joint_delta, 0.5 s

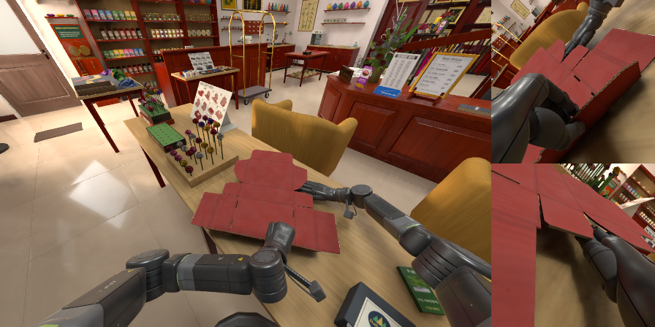R joints 51 40 -61 46 134 -52 -93, 586 -276 763, 20 34 -92, 48 78 39, 29, tips 55 104 74, 26 143 97, 4 153 102, -17 145 97, -40 123 85. L joints 41 8 -81 118 -8 -89 59, 347 -112 855, 28 -7 -96, -86 43 -28, 0, tips 16 -39 124, 21 -52 125, 3 -48 124, -12 -45 120, -28 -49 109. Torso joints 298. Base. Head 2 38. Camera 97 0 1399, 77 2 -64, 3 -100 0

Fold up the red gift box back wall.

R500501500500500499500499t500501500i500500500m501500500r500500501l500501499 L500500500499501500499500t500471486i499519491m502508495r500502499l500500500 B500500500
